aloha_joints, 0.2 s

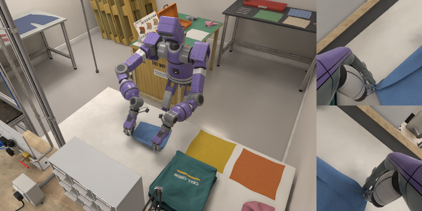R joints 104 25 -94 77 41 -62 73, 660 -81 853, 5 -1 -100, 99 -9 5, 0, tips 15 43 123, 21 56 125, 4 55 125, -12 51 121. L joints 77 12 -26 63 29 -65 -1, 697 124 853, 4 -1 -100, -95 31 -4, 0, tips 15 -45 122, 21 -57 125, 4 -53 123, -13 -51 122. Torso joints 413. Base. Camera 1565 534 2067, -68 -31 -67, -40 92 -2
[1.336, 0.215, -0.462, 1.103, 0.504, -1.142, -0.009, 0.00, 0.015, -0.045, 0.122, 0.021, -0.057, 0.125, 0.004, -0.053, 0.123, -0.013, -0.051, 0.122, 1.820, 0.429, -1.636, 1.346, 0.720, -1.075, 1.275, 0.00, 0.015, 0.043, 0.123, 0.021, 0.056, 0.125, 0.004, 0.055, 0.125, -0.012, 0.051, 0.121, 0.413, 0.000, 0.000, 0.000]

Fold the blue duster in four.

[1.453, 0.136, -0.470, 0.804, 0.523, -1.028, -0.096, 0.00, 0.016, -0.052, 0.119, 0.021, -0.049, 0.123, 0.004, -0.053, 0.123, -0.013, -0.051, 0.122, 1.798, 0.352, -1.618, 1.132, 0.796, -0.987, 1.147, 0.00, 0.016, 0.052, 0.119, 0.021, 0.050, 0.123, 0.004, 0.052, 0.124, -0.012, 0.052, 0.122, 0.413, 0.000, 0.000, 0.000]
